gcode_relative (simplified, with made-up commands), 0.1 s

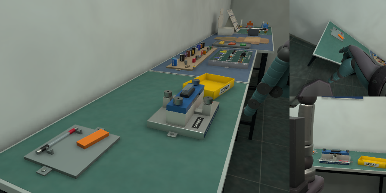R 273 295 215, 0 0 -100, 100 -1 0, 72, tips 15 -12 123, 16 105 124, 6 44 74, -10 40 66, -22 39 61. Camera 269 613 346, 56 -75 -36, -80 -60 0

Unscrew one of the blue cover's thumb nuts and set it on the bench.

G91 G1 X12.6 Y0.3 Z1.6 A0.8 B-1.7 C-0.8 S71.9
